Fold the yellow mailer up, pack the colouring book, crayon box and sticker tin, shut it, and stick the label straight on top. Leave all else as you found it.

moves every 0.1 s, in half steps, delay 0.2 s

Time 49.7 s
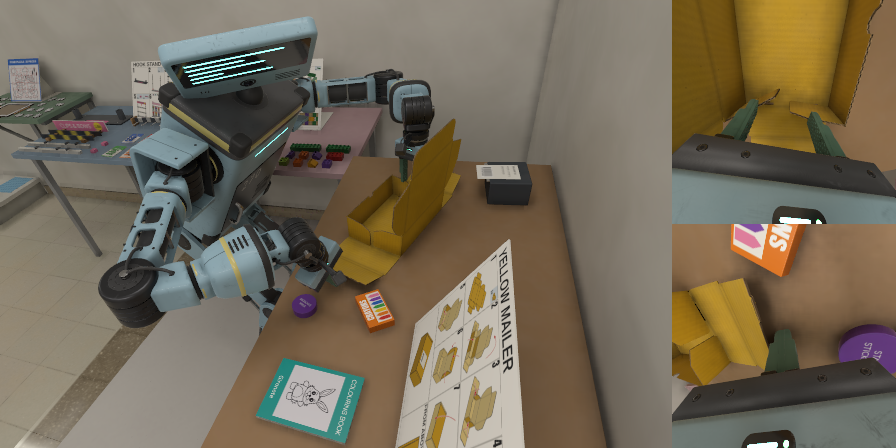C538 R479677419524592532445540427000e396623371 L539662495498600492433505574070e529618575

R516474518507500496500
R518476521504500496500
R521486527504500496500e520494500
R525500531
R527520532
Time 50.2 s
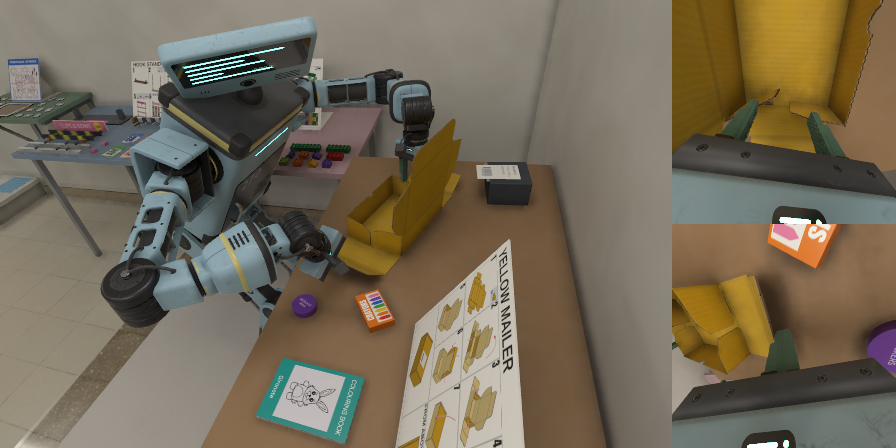C538 R483671424530587538448549430000e397623371 L539662495498600492433505574070e529618575

R525530531503500500500
R520516525506500497500
R518500524511500494522
R514492520516500490500
R513486518520498486540
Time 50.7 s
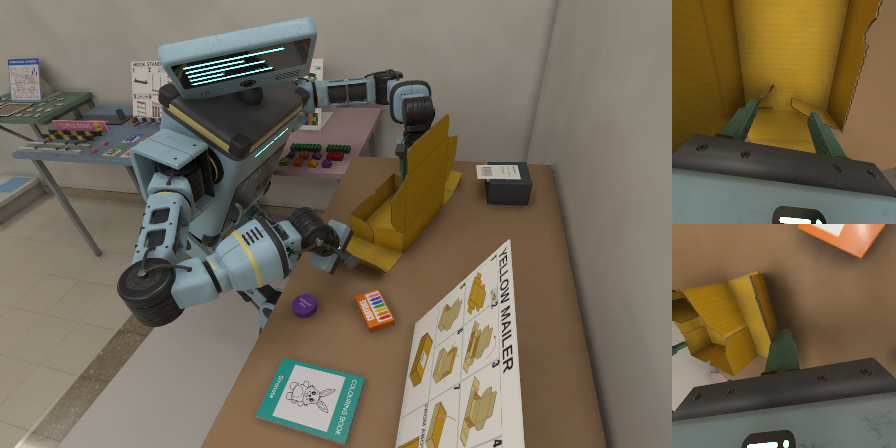C538 R489672431533585542449553432000e404624372 L539662496497600494433503574070e529618575

R514484520523498483534
R514492520523500483538
R518494524520500486500
R523494531517498489500
R530490538510498493500
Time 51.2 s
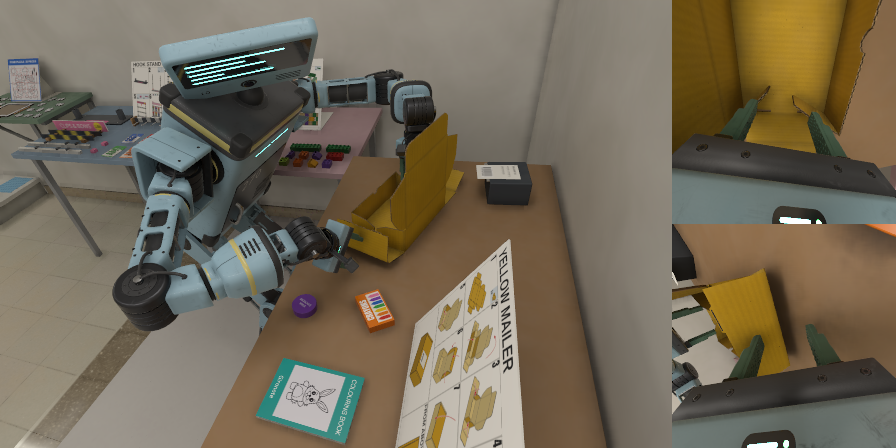C538 R492669436543571556457570443066e400627372 L539662496497600495432502574071e529618574

R530486541501500499493e547498507
R531480542493500507500e562486508
R531480542486498511489e575480513
R530486541480498514500
R527494535477500517496
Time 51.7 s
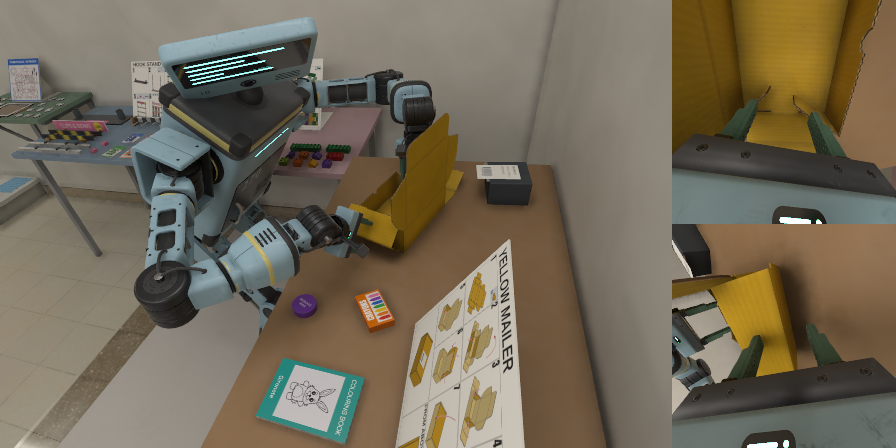C538 R500664446544569558458572445055e409628373 L539662496497600494433502574071e529618574

R521504527476500518500
R514516517476500518495
R507522510476500518500
R504526504475500520496
R500530500472500523500
